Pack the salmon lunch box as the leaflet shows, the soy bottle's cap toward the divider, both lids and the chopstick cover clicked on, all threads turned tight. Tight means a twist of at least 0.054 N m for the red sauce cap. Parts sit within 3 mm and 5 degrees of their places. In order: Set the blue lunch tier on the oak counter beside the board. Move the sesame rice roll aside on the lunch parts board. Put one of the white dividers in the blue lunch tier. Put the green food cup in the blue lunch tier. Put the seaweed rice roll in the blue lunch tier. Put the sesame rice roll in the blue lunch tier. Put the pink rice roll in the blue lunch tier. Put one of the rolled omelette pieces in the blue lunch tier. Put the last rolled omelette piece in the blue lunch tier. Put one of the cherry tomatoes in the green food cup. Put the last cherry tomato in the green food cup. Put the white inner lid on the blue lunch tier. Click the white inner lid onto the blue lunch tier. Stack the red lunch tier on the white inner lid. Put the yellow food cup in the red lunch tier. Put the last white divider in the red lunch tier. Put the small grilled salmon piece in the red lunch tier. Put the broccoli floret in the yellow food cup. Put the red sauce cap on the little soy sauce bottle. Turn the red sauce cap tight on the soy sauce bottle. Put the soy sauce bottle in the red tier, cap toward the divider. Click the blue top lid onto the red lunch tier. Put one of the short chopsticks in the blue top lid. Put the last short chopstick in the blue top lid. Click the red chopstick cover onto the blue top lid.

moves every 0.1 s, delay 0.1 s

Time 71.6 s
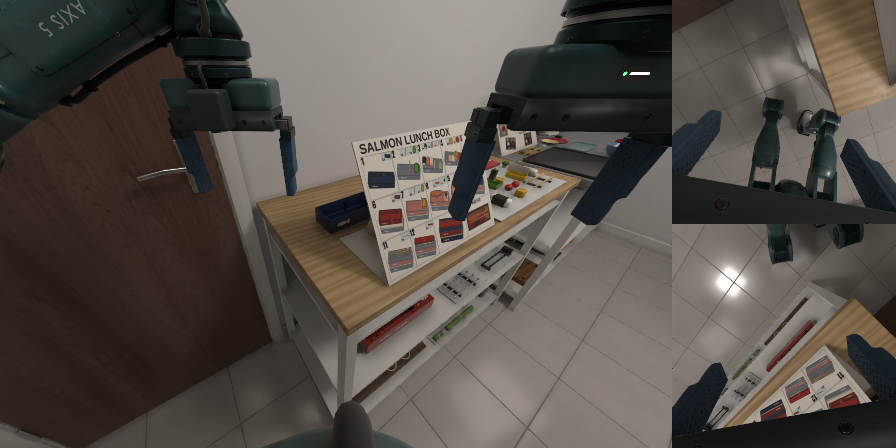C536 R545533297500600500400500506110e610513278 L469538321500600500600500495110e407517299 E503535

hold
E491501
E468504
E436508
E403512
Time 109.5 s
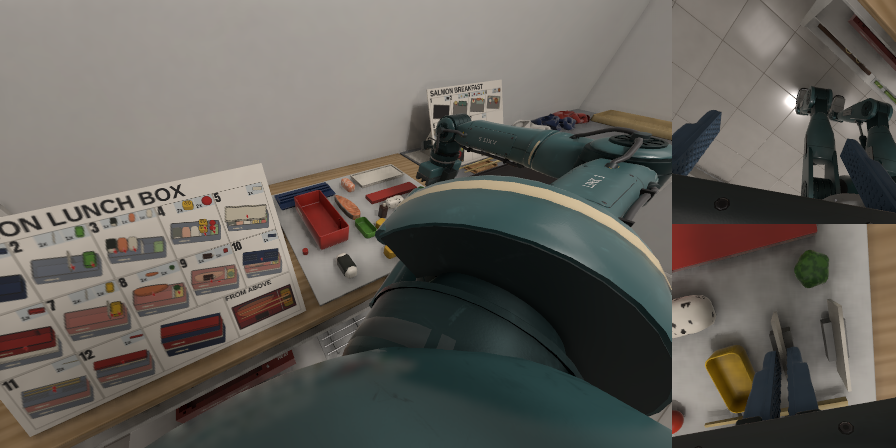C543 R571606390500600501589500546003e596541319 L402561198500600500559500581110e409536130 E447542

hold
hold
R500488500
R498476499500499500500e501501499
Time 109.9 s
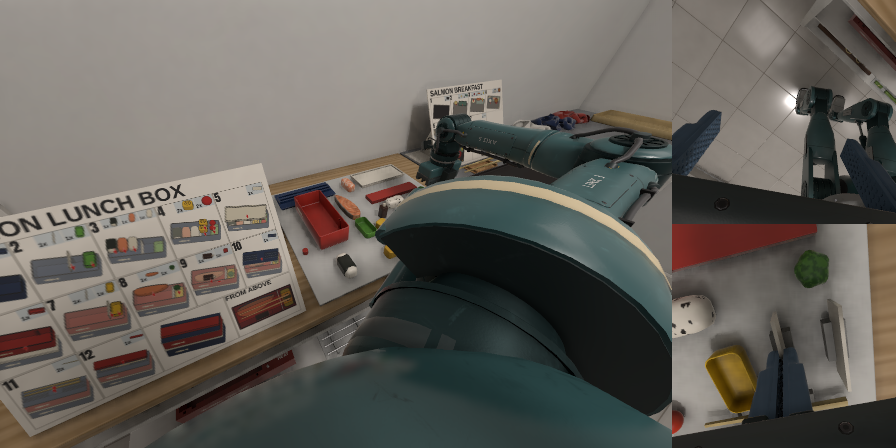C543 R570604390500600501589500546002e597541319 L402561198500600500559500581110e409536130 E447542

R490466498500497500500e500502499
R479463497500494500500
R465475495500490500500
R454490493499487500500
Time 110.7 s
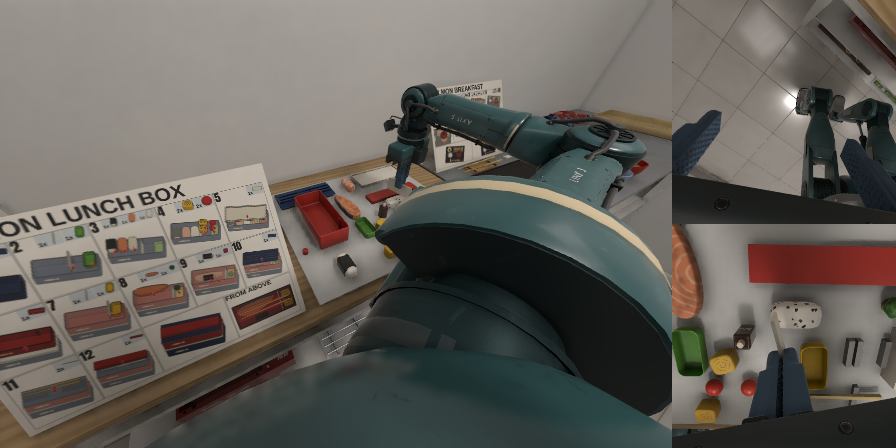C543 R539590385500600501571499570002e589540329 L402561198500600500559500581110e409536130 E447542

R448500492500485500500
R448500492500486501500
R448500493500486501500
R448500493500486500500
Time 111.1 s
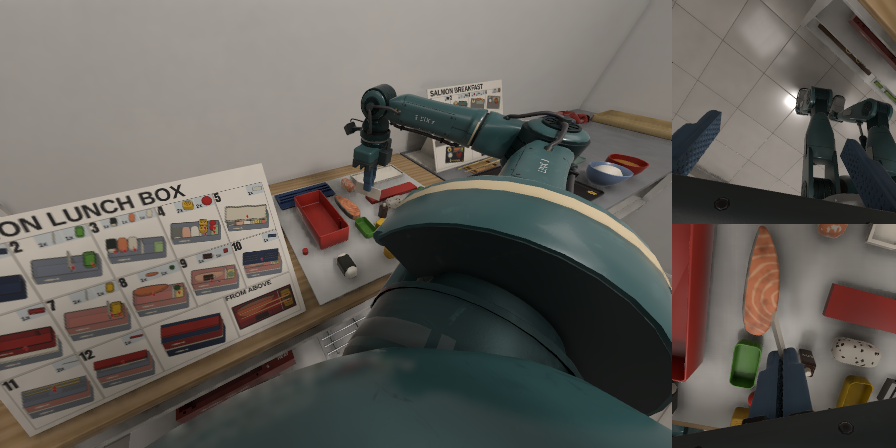C543 R517590382499600501554499584002e579541339 L402561198500600500559500581110e409536130 E447542

R448500492500485500500
R449500492500485500500
R449500493500486501500
R449500493500486501500e461499518 Le500500501
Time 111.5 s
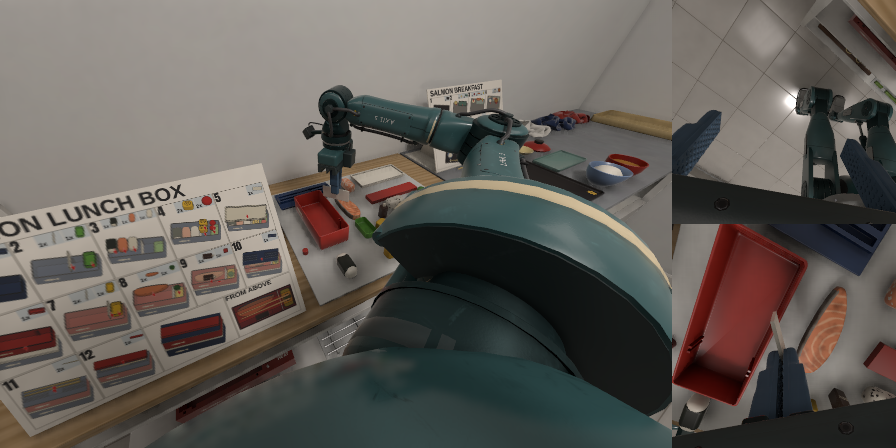C543 R494590378499600501535500594002e563543348 L402561198500600500559500581110e409536130 E447542

R448500492500486500500
R448499492501486500500
R448500492500486500500
R448500493500486501500
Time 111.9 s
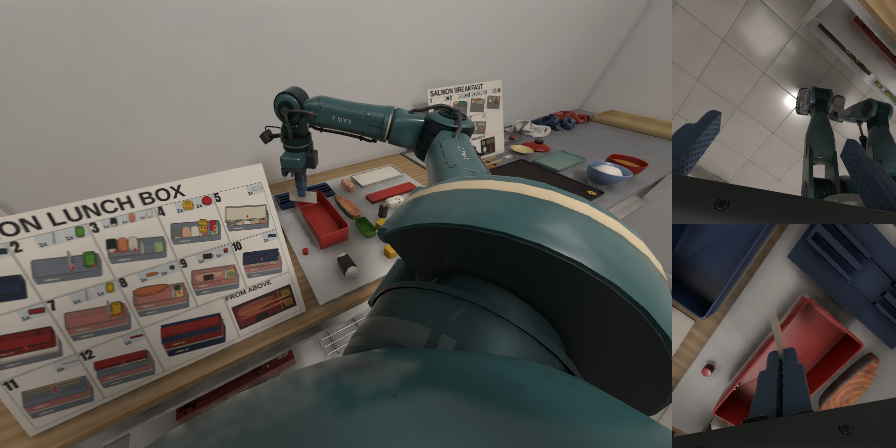C543 R474590375500600501516499599002e549543353 L402561198500600500559500581110e409536130 E447542

R449500493500485501500
R450502493501486501500
R456511494501488501500
R466520495500491500500
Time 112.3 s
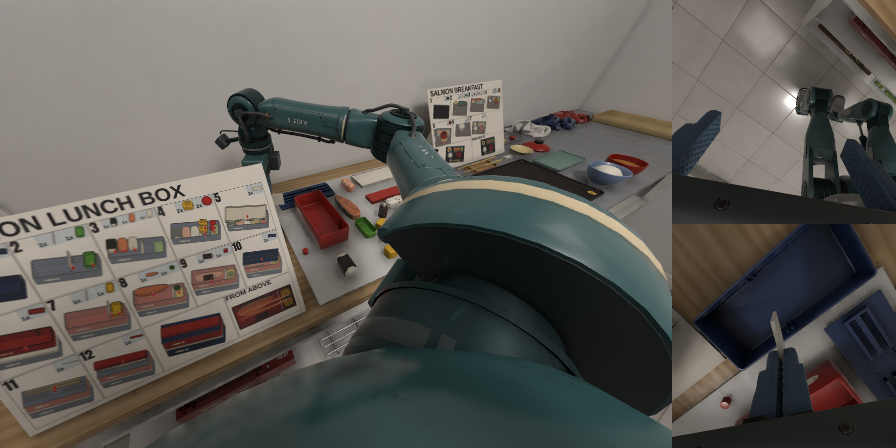C543 R450592372499600501493499600002e524544355 L402561198500600500559500581110e409536130 E447542

R482515497500495500500
R494505499
hold
hold
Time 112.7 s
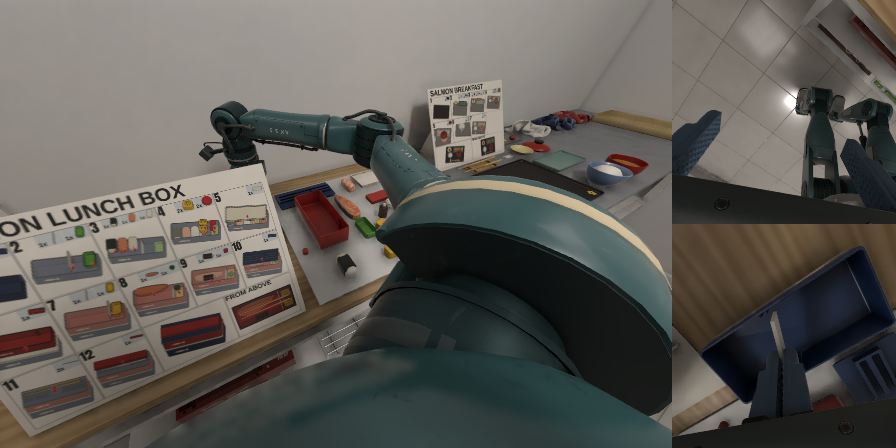C543 R445596371499600501489499599002e520545355 L402561198500600500559500581110e409536130 E447542

hold
hold
R500506501499500501500
R499511502499496502500
R499508502500480502500
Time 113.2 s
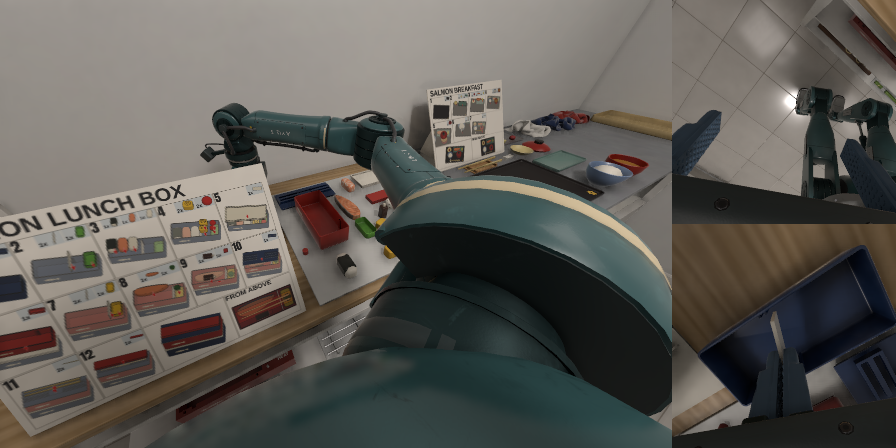C543 R445598371497600500486500599002e520546355 L402561198500600500559500581110e409536130 E447542

R500502501500467501500
R500503500500475501500
R500506500500491500500
R500506500
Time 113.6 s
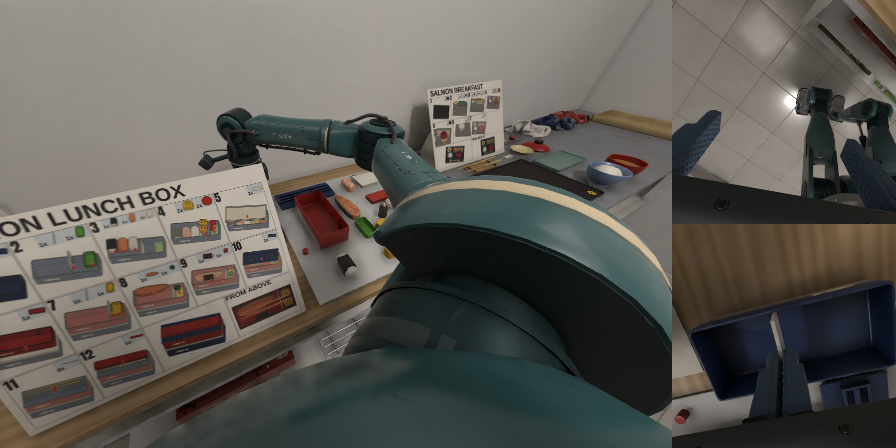C543 R445599372497600499455500589002e520547355 L402561198500600500559500581110e409536131 E447542

R501506499500500500500
R501506498
R502505498
R502505497
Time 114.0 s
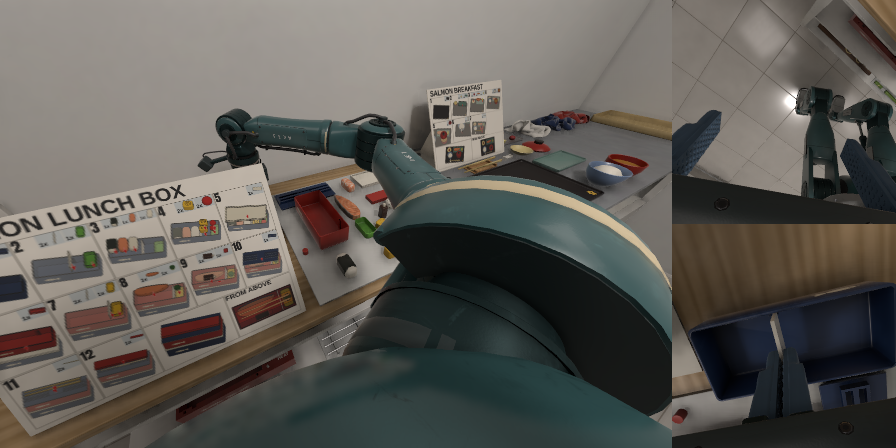C543 R445599371497600500455499589002e521547355 L402561198500600500559500581110e409536130 E447542

hold
R501506498
R500502500
R500501500
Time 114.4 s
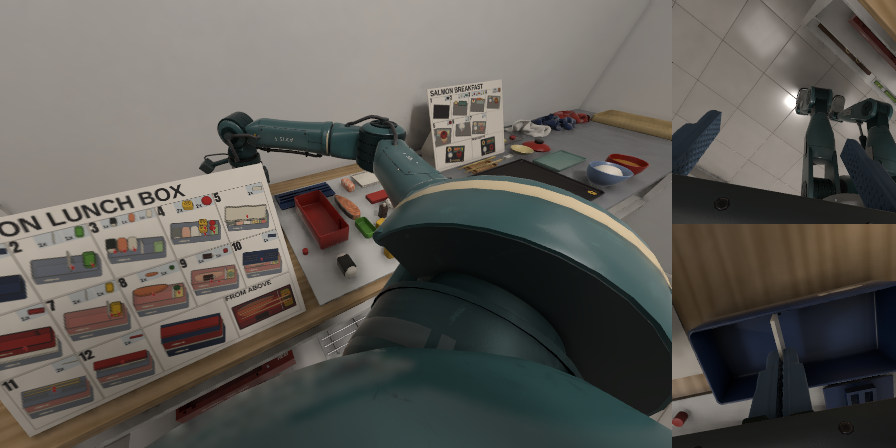C543 R446601370497600499455500589002e521547355 L402561198500600500559500581110e409536130 E447542

hold
hold
hold
R500509500
R500518500
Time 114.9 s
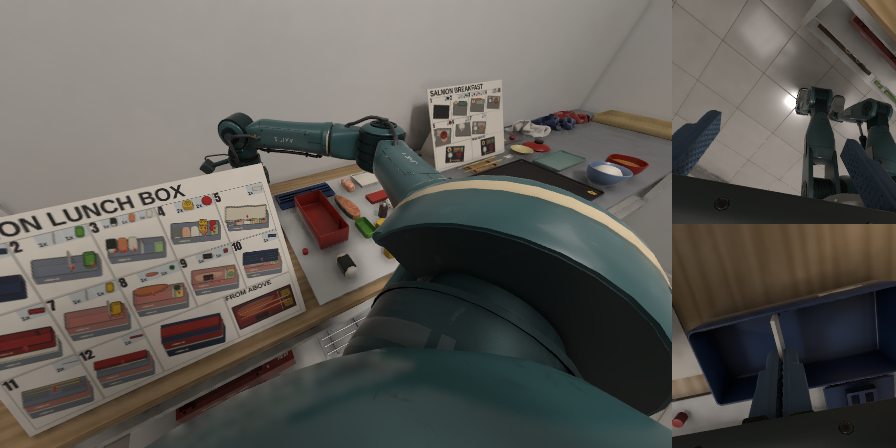C543 R446602370497600499455499589002e521548355 L402561198500600500559500581110e409536130 E447542

R500519500
R500514500
R500507500
hold
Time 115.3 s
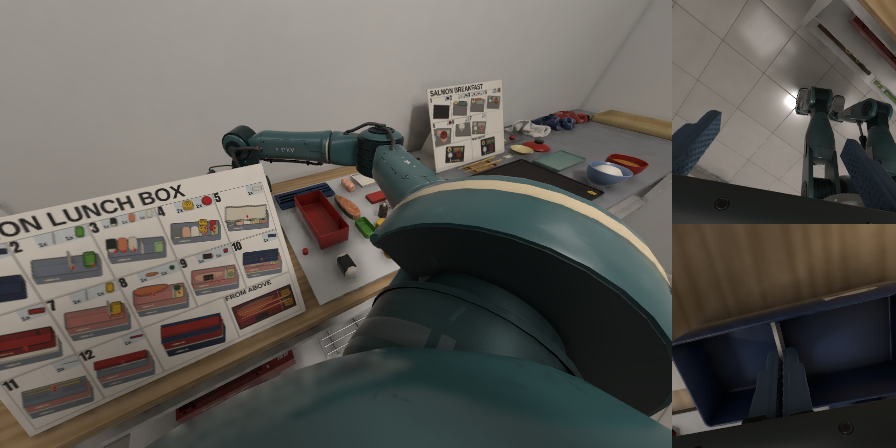C543 R446608371497600499455499589002e521550355 L402561198500600500559500581110e409536131 E447542

hold
R500502500500500500515
R500501500500500500511
R500500500
R500496500
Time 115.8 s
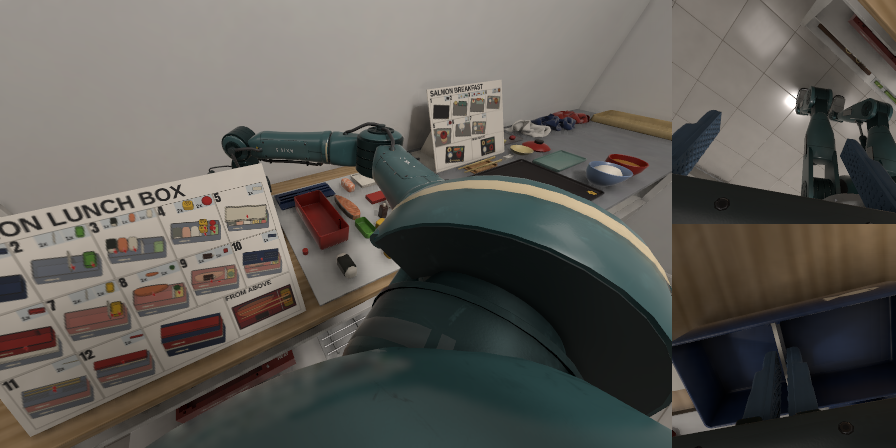C543 R446608370497600499455499589013e521550354 L402561198500600500559500581110e409536130 E447542

R501485500
R503474501500499500500e505488501
R512469503500493500500e512485502
R523471505500486500500
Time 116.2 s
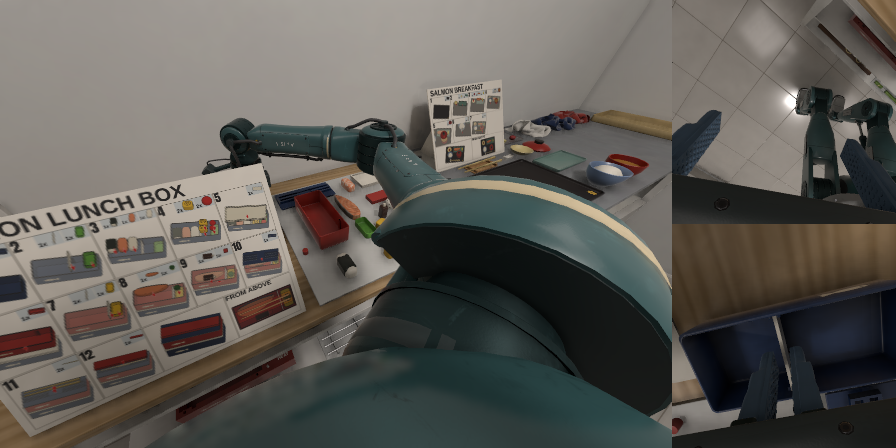C543 R447600371497600499453499588013e524546355 L402561198500600500559500581110e409536130 E447542

R538482509500477500500
R550494511500469499503
R556500510500466499500
R556500506500466499500
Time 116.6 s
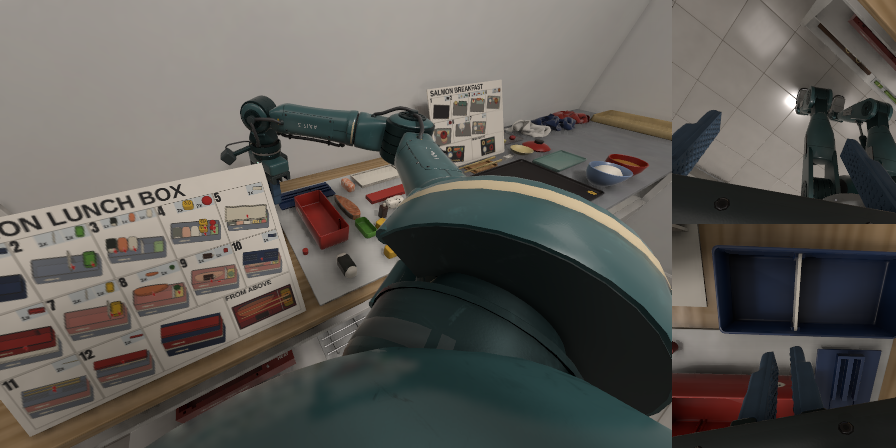C543 R465594375498600499424499565016e541544355 L402561198500600500559500581110e409536130 E447542

R556500501501465499500
R555500495501464499500
R554500489501464500500
R553501483500465500500
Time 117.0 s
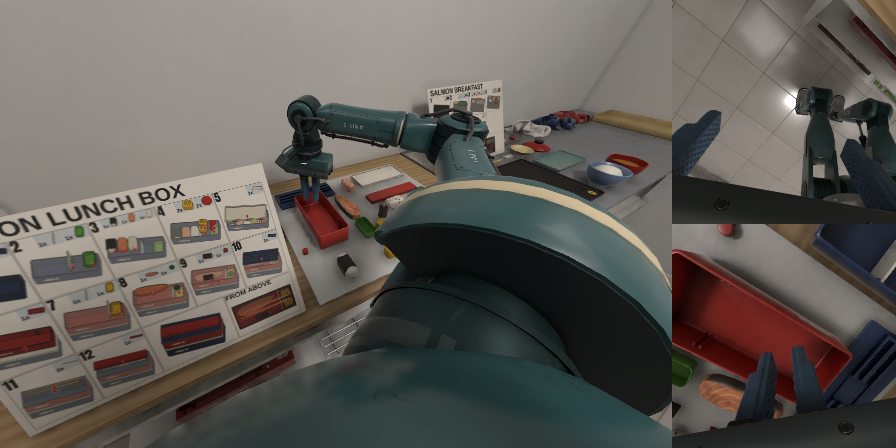C543 R489594374499600499402499518016e563543348 L402561198500600500559500581110e409536130 E447542

R552501479501465499500
R549503477501467499500
R540517480500473500500
R529529485500480500500
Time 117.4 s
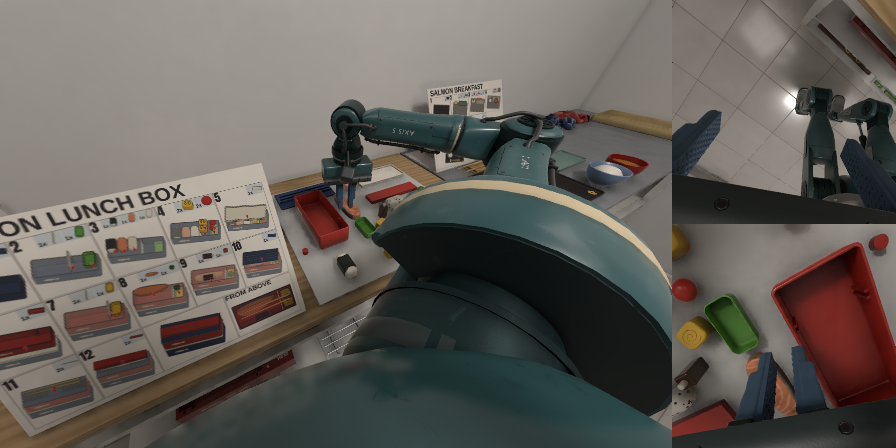C543 R511595365499600500405500469016e583541336 L402561198500600500559500581110e409536130 E447542

R516522493500489500500e512500489
R505508498e503503497
hold
R500500500500500499500
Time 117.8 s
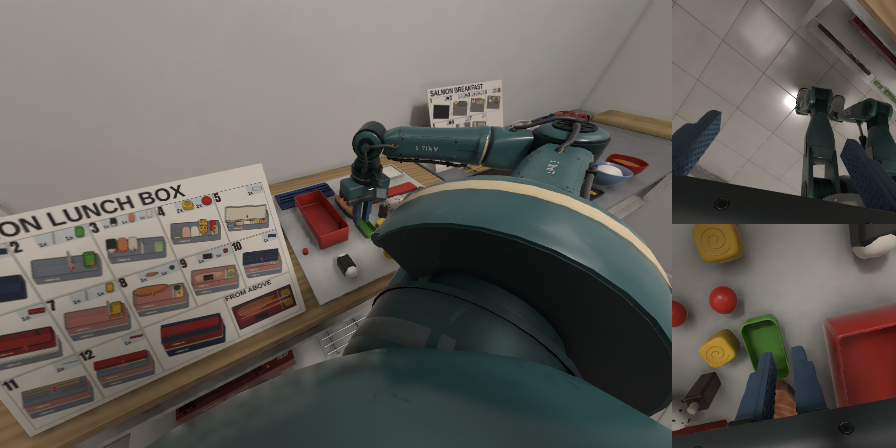C543 R517603363499600500410499456016e586541332 L402561198500600500559500581110e409536130 E447542

hold
R500501500
R500508500500499500500
R501515500
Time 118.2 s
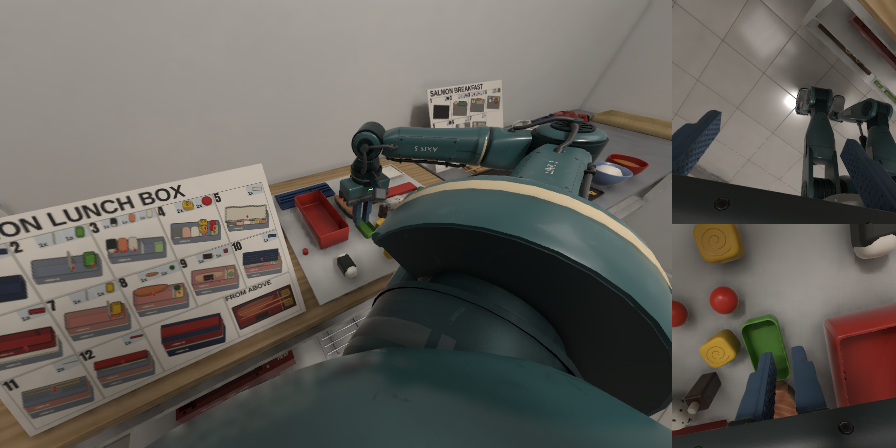C543 R517603363500600500411500455016e586541333 L402561198500600500559500581110e409536130 E447542

R501517500500499500500
R500515500
R500509500
hold
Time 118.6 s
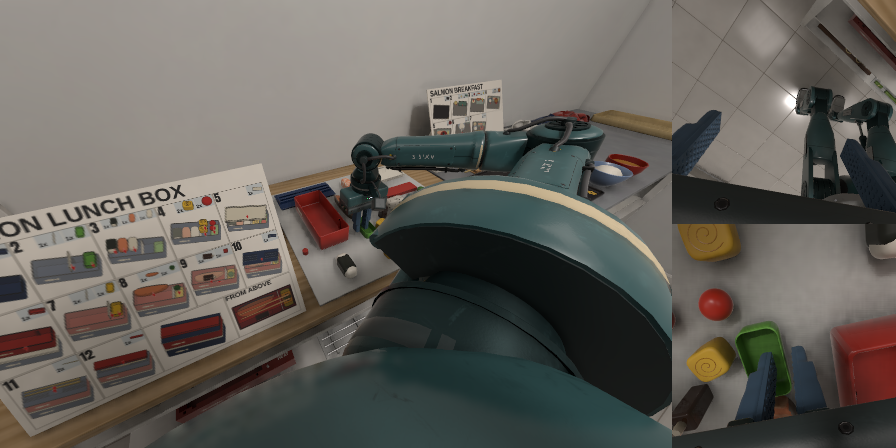C543 R517610362500600500411500454016e585541333 L402561198500600500559500581110e409536130 E447542

hold
R500499500500500500494
hold
R500500500500500500496
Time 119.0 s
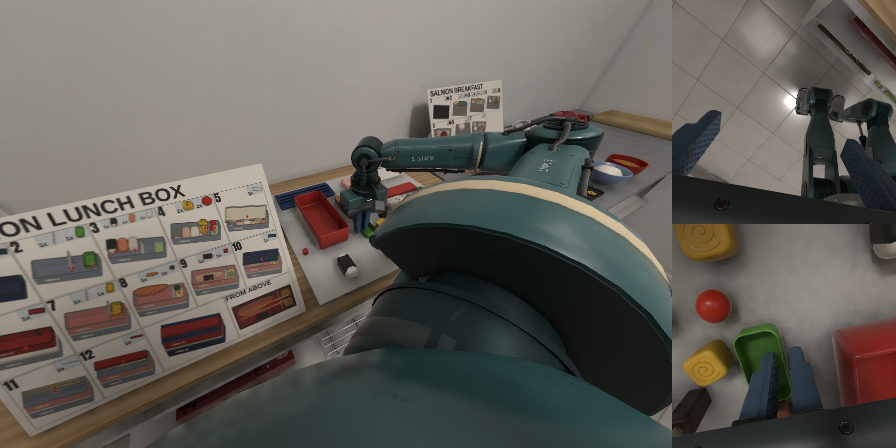C543 R517610363500600500411500454010e585541333 L402561198500600500559500581110e409536130 E447542

R500500500500500500497
R500500500500500500497
hold
hold
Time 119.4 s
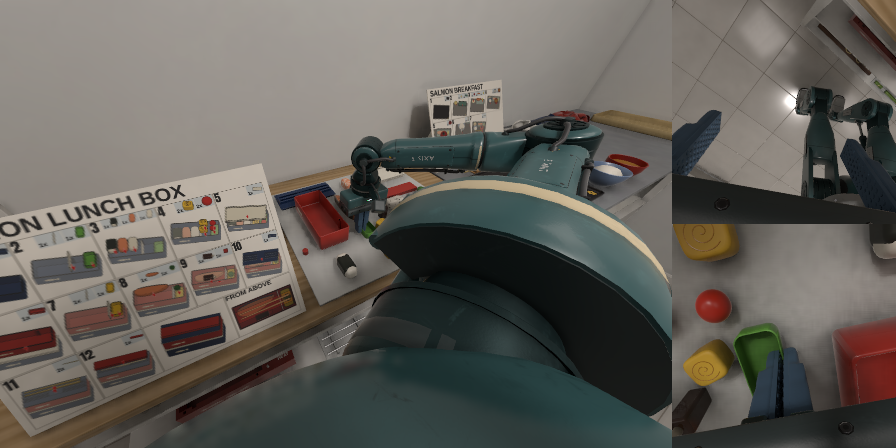C543 R517610363500600500411500454002e585541333 L402561198500600500559500581110e409536130 E447542

hold
R500494500500500500497
R499486500500501500500
R493471502500505500500
R485461505500510500504
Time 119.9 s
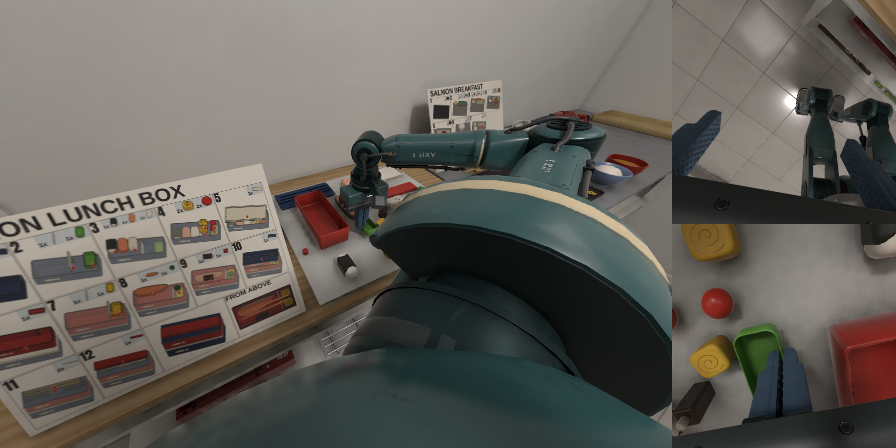C543 R516603363500600501410500457002e585541333 L402561198500600500559500581110e409536130 E447542

R471467511499519500500
R458481516499528500500
R450493517499534500500
R448498515500535500500
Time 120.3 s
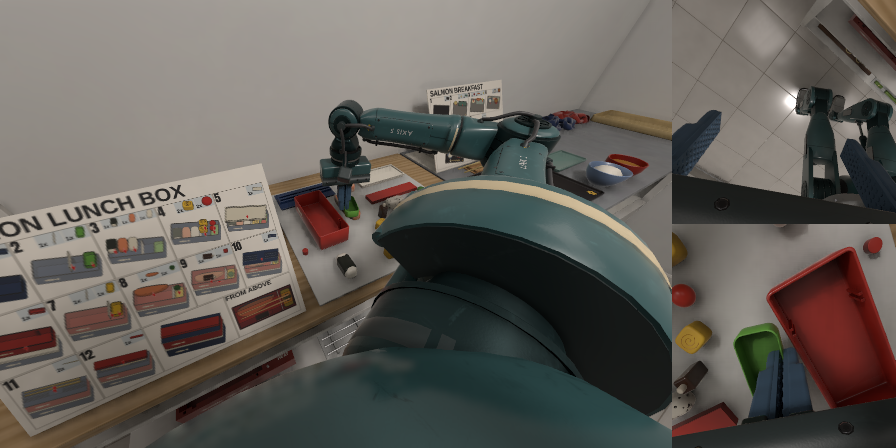C543 R499594369500600499400500494002e571542344 L402561198500600500559500581110e409536130 E447542

R447500509500536500500
R446500504500537500500e452502520
R446500497500537500500e454500515
R447500491501536500500e455501511
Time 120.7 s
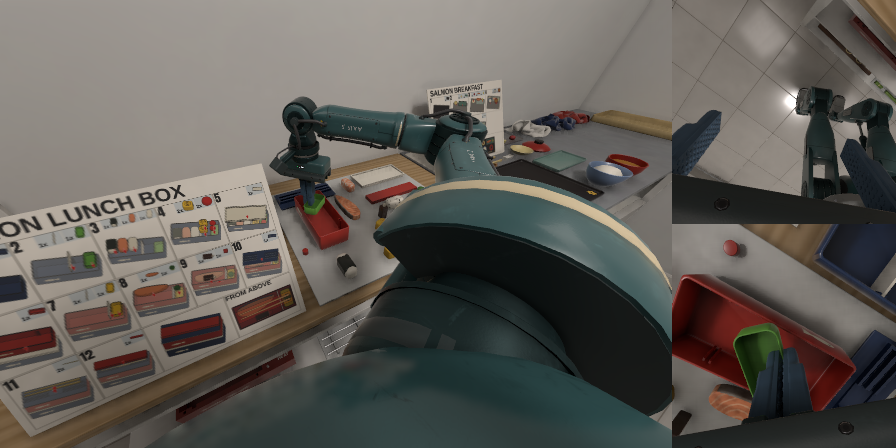C543 R476593370500600499412500547002e549544353 L402561198500600500559500581110e409536130 E447542

R449500485501535500500e455500508
R450502483500535501500
R457511484500530501500
R467520487500523501500
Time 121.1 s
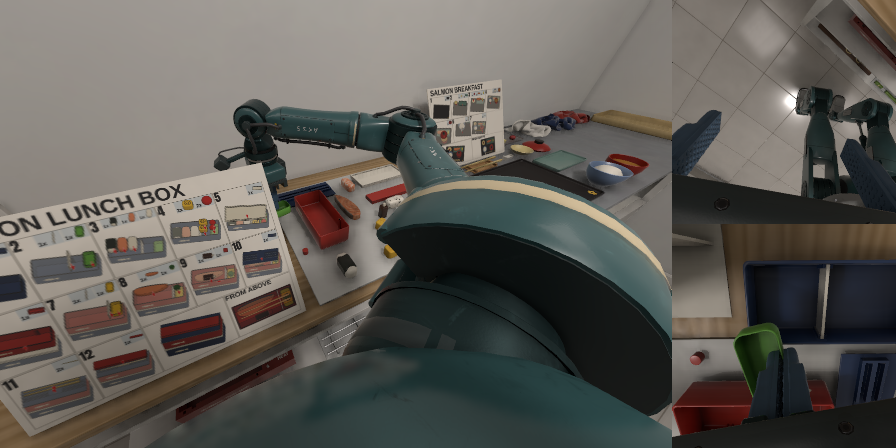C543 R457594364499600500441500581002e534544356 L402561198500600500559500581110e409536130 E447542

R482515493500513501500
R494505498
R500500500500501500500
hold
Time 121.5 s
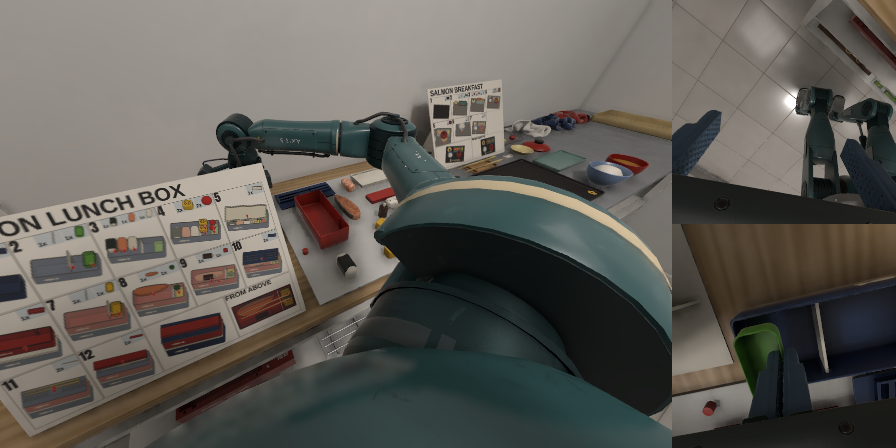C543 R450599362499600500455500589002e526546355 L402561198500600500559500581110e408536130 E447542

R500500500
R500501500
R501508499
R502517498500499500500
R501523499
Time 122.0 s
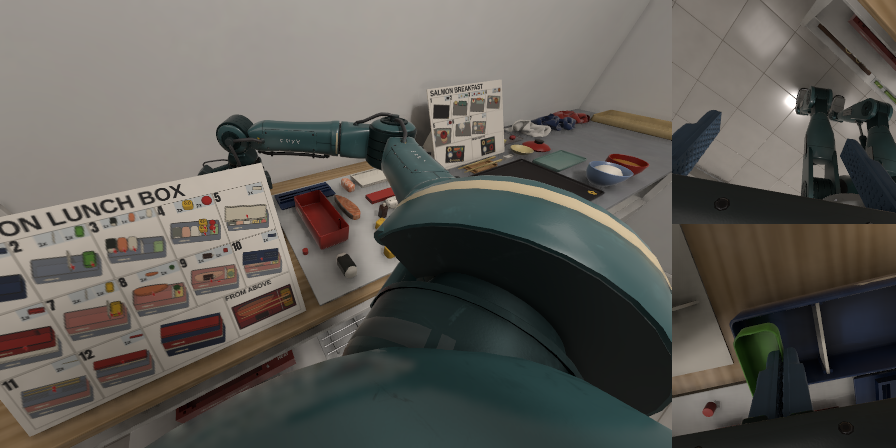C543 R451601361499600500455500589002e526547355 L402561198500600500559500581110e409536130 E447542

R500525500
R500519500
R500510500
R500504500
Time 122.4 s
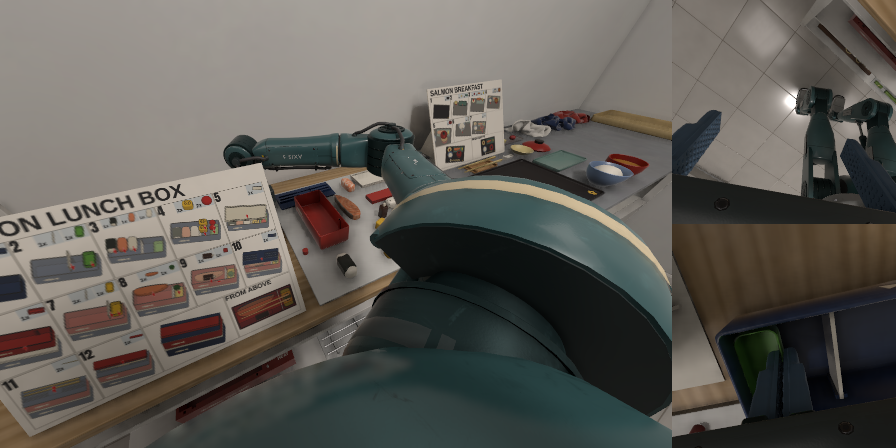C543 R451610361499600500454500589002e526550355 L402561198500600500559500581110e409536130 E447542

R500501500500500500515
R500500500500500500509
R500500500
hold
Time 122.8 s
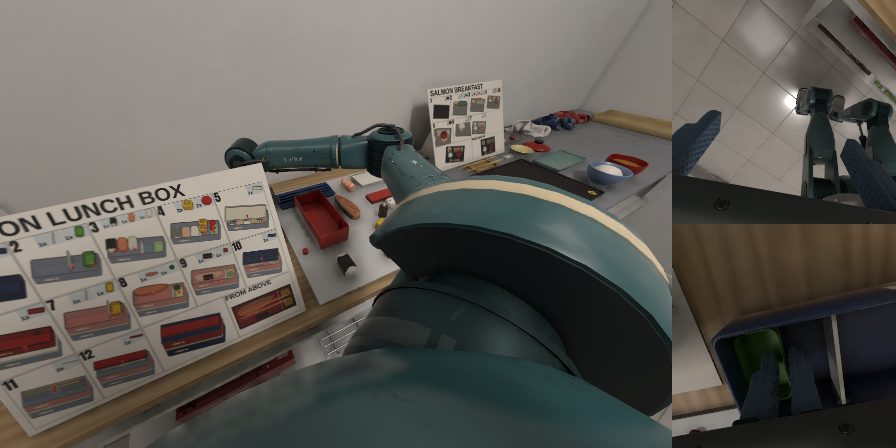C543 R451611361499600500454500589011e526550355 L402561198500600500559500581110e409536130 E447542

hold
hold
R500490500
R500480500
R500476500
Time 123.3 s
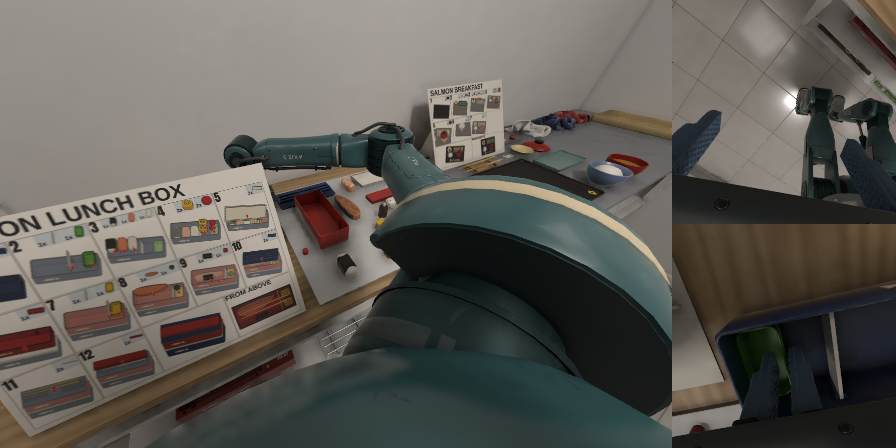C543 R451608361499600500454500589011e526550355 L402561198500600500559500581110e409536130 E447542

R502476500
R509473503500496500500
R518472507500491500500
R532482513500485500500
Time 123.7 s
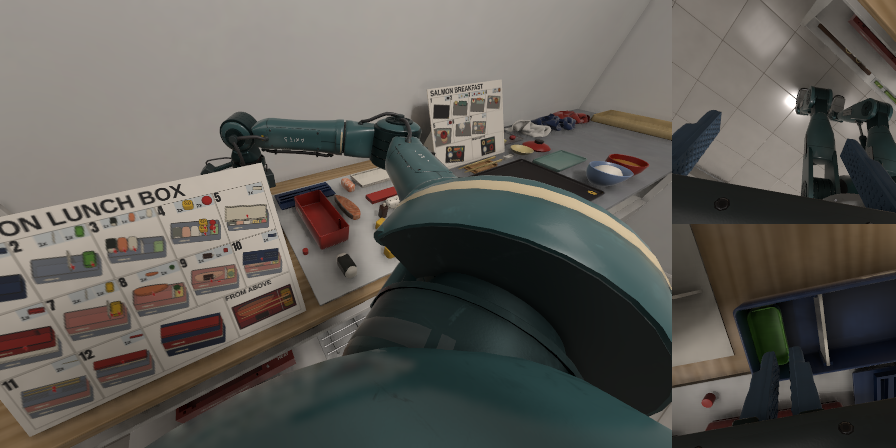C543 R455595363499600500449499586011e530545356 L402561198500600500559500581110e409536130 E447542

R542494517500480500529
R547500519500478500500
R548501519500477500500
R548501515500475500500
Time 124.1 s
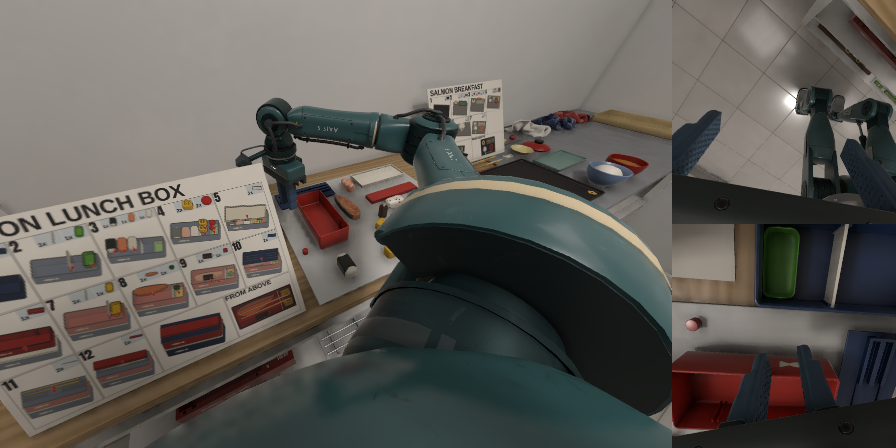C543 R474594371499600500424499565034e548544354 L402561198500600500559500581110e409536130 E447542

R549500509500473499500
R548500497500469499500
R544500483500467500500
R534500469501468500500
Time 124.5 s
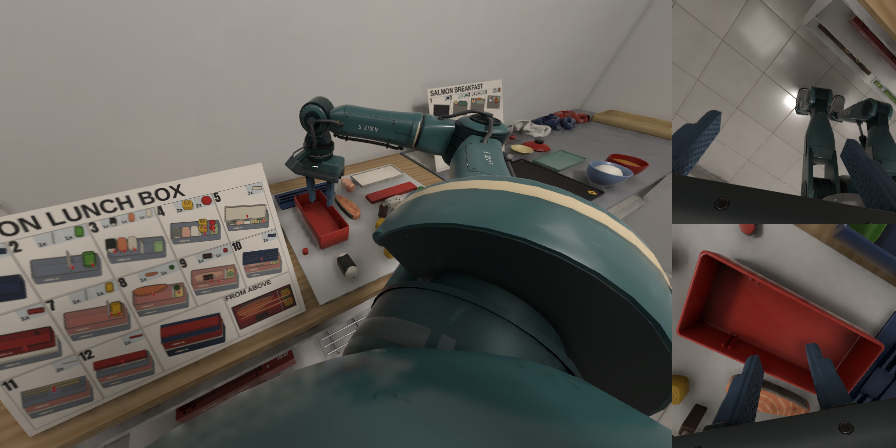C543 R494594370499600499403499526040e567543347 L402561198500600500559500581110e409536130 E447542

R524500459501470499500
R516501452500473499500
R510501450499476499500
R507500449499477500500
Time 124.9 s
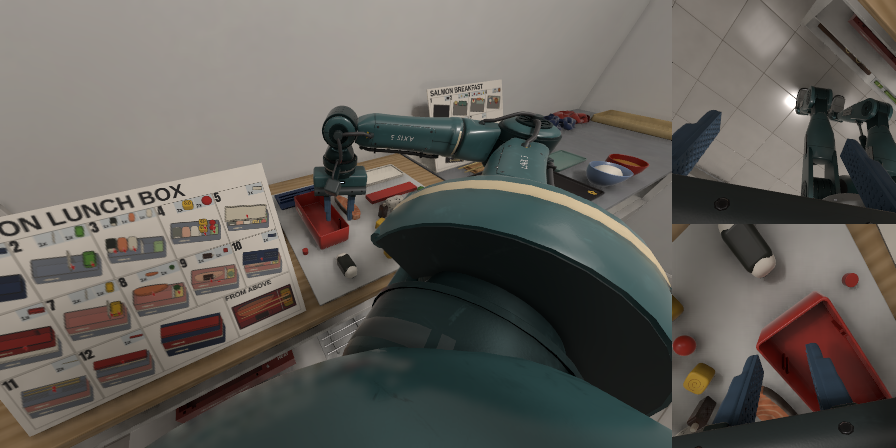C543 R503594350499600500401499485040e578541340 L402561198500600500559500581110e409536130 E447542

R507502450500478500500
R506513457500481500500
R504522467499485500500
R502516482499492500500
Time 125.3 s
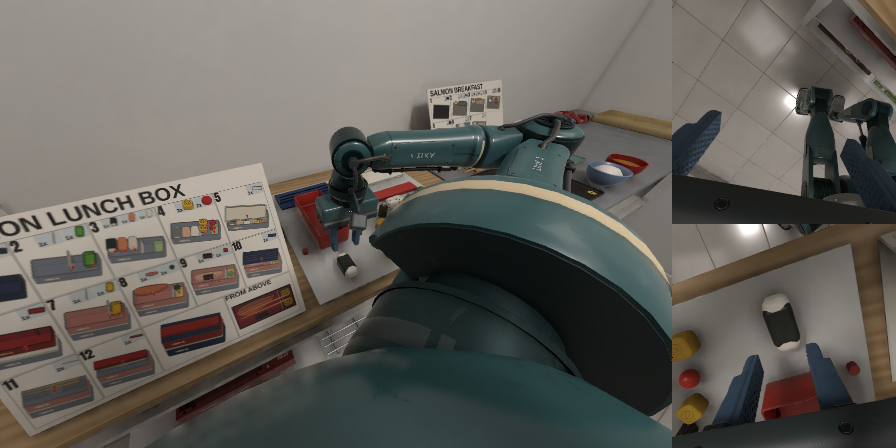C543 R505597334499600500409499460040e581541337 L402561198500600500559500581110e409536131 E447542

R501506494
hold
hold
R501508501
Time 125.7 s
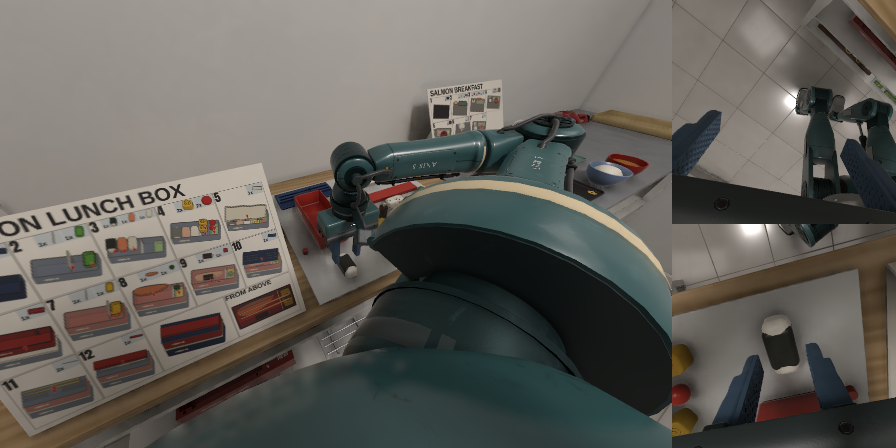C543 R506600330499600500410499456040e581541337 L402561198500600500559500581110e409536130 E447542

R502516502500499500500
R501518502
R500515501
R500509500
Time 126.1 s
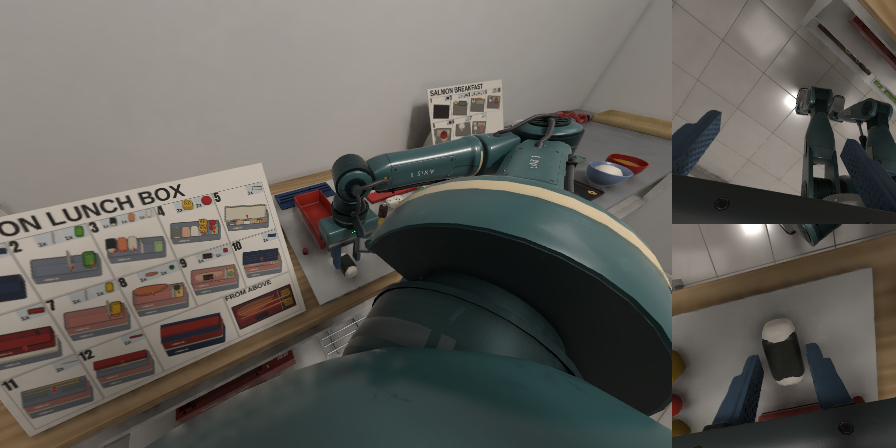C543 R506607331499600500411499455040e581541337 L402561198500600500559500581110e409536130 E447542

hold
hold
R500500500500500500487
hold
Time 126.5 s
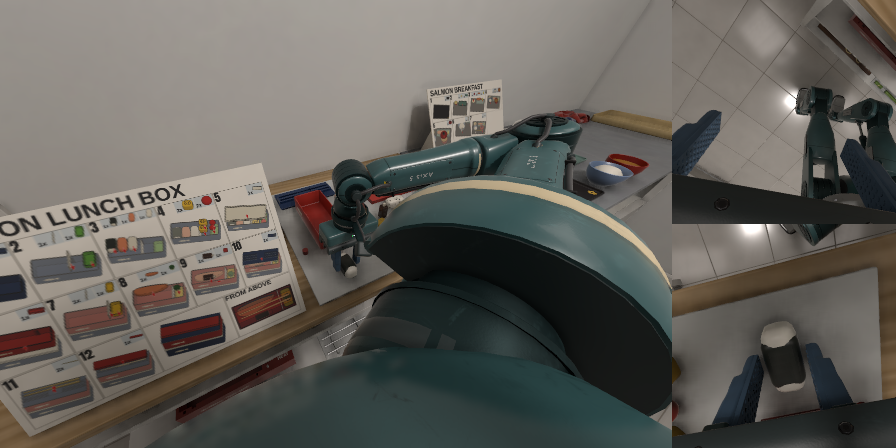C543 R506608331499600500411499455038e581541337 L402561198500600500559500581110e409536130 E447542

hold
hold
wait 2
R500494500
R500486500
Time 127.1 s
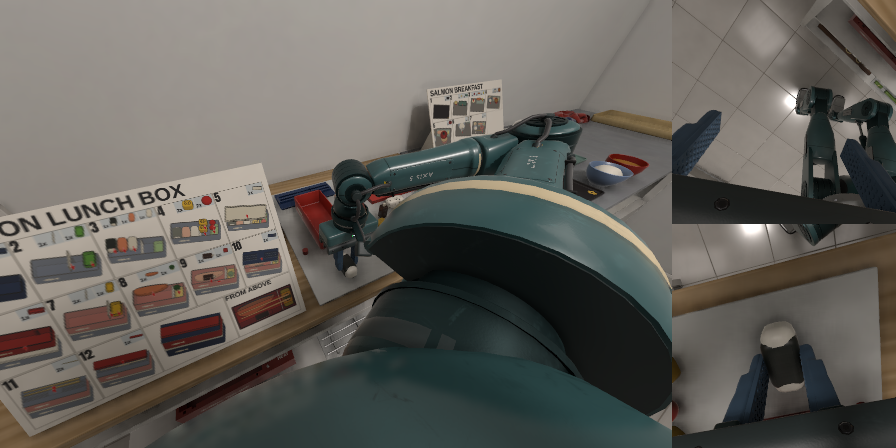C543 R506608331499600500411499455029e581541337 L402561198500600500559500581110e409536130 E447542

R498472506500503500500
R495462514500507500500
R489468527500513500500
R484481539499518499500
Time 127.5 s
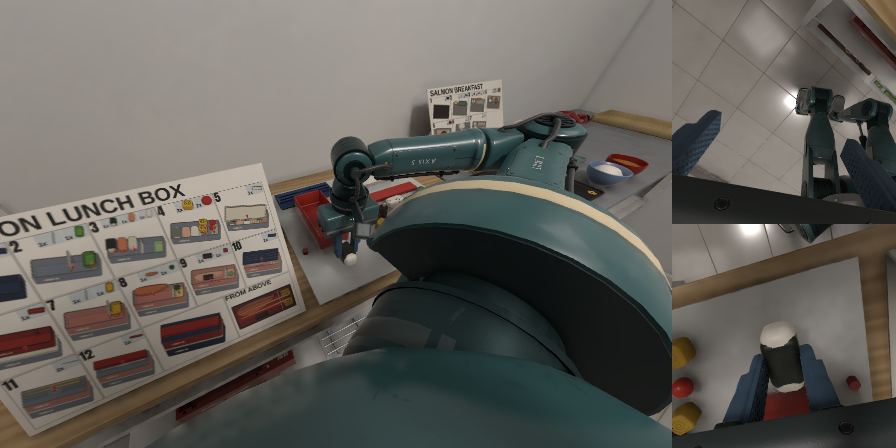C543 R505595335499600500408499461029e580541338 L402561198500600500559500581110e409536130 E447542

R482492546499521499500
R481497547500523500500
R480500547501523500500
R478500546501523500500e473501516 Le501500500
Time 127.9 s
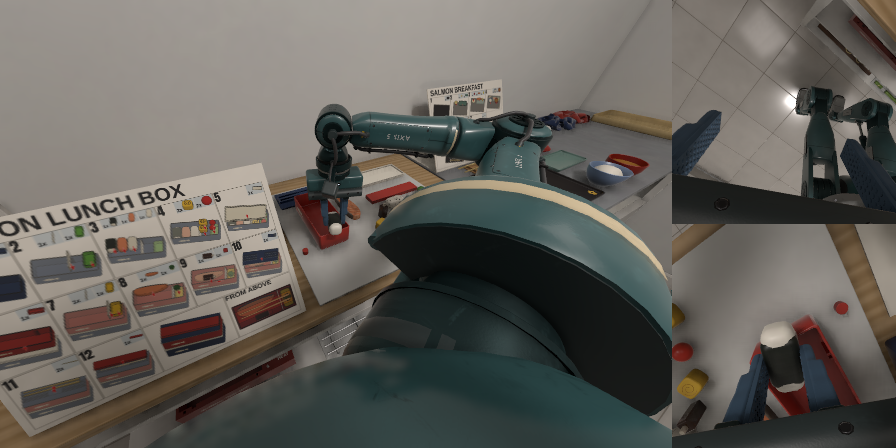C543 R498592352500600499401500488029e573542343 L402561198500600500559500581110e409536130 E447542

R473500544500524500500
R468499541501525501500
R464501536501526500500
R460501531501526500500
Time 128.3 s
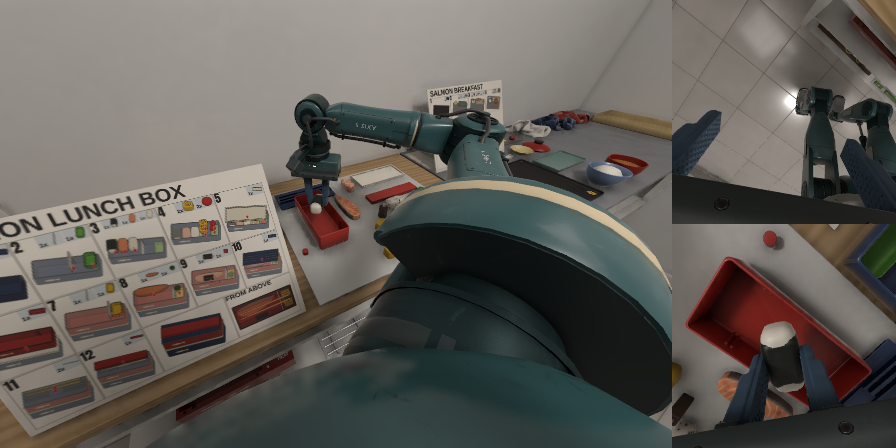C543 R484592373499600499404499529029e554544352 L402561198500600500559500581110e409536130 E447542

R455501524500525500500e452499512
R452500519501524500500
R450499516501524500500
R449500512501523501500
